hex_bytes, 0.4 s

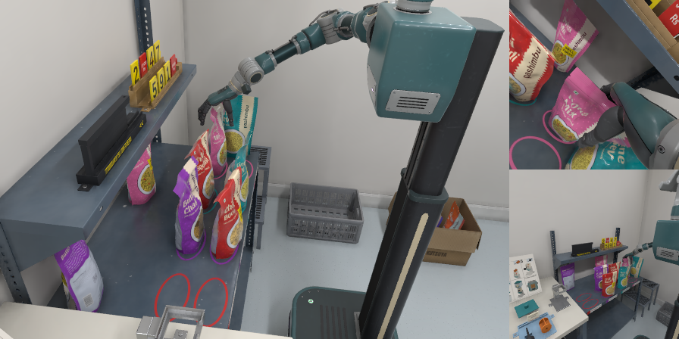R -100 657 1297, -5 100 0, -100 -5 -7, 89, tips 15 -5 125, 21 99 125, 4 99 125, -13 99 122, -28 99 105. Base. Camera 850, 3 55 84, 100 -5 0

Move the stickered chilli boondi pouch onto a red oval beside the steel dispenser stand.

8017F97F2800800800123800800800800800800800800800800800800800800800800800800
